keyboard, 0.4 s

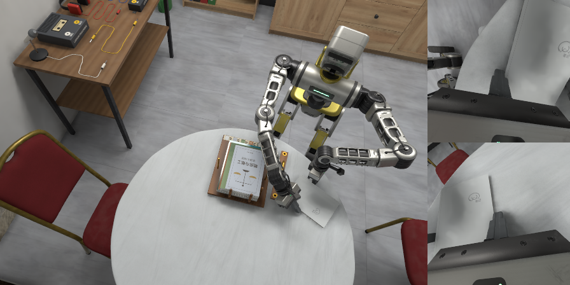R 422 1253 416, 56 70 -43, -65 5 -76, 0. L 526 1255 554, 11 98 -15, -65 -4 -76, 0. Base. Camera 1269, 3 86 51, 100 -4 0

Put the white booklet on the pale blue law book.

R> d6 w5 L> a3 r1 s4
